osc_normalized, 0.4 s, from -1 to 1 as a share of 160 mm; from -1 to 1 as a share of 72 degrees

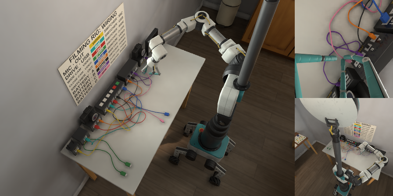R 648 -64 54, 38 -1 -93, 93 -1 38, 15, tips 0 -29 167, 6 2 199, -7 0 199. Base. Camera 146 858 1367, 25 -47 -85, -88 -47 0

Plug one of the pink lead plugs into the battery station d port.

[0.108, -0.025, -0.025, 0.002, -0.029, 0.061, 0.67, 0.000, 0.000, 0.000, 0.000, 0.000, 0.000, 0.000, 0.000, 0.000, 0.000, 0.000, 0.000]
